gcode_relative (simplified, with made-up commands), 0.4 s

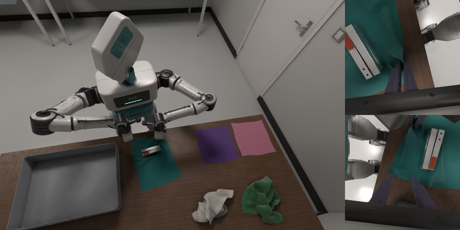R 305 -67 884, 1 10 -99, 100 -1 1, 50. L 320 99 818, 0 0 -100, -94 33 0, 7. Base. Camera 752 -38 1888, -46 23 -86, 35 93 6

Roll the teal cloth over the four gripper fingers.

T2 G91 G1 X1.1 Y-0.2 Z16.1 A-0.1 B0.0 C3.3 S7.7
